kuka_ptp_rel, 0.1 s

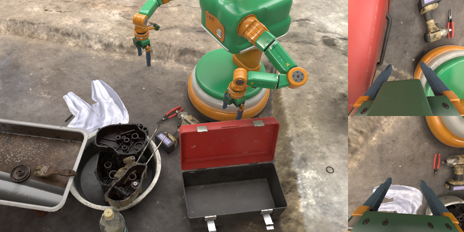R joints 41 56 -52 101 65 -90 36, 346 -252 251, 0 0 -100, 0 100 0, 80. L joints -38 63 15 143 58 -90 39, 199 254 263, 1 -4 -100, -2 -100 4, 80. Torso joints 226. Camera 890 945 1459, -31 -53 -79, -85 52 -1

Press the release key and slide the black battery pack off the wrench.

R: PTP_REL {A1 0.13, A2 0.08, A3 0.08, A4 0.16, A5 0.14, A6 -0.20, A7 0.06}
L: PTP_REL {A1 0.04, A2 -4.32, A3 -1.25, A4 -1.62, A5 0.99, A6 6.02, A7 -6.17}
SET_torso({t1 -1.2})
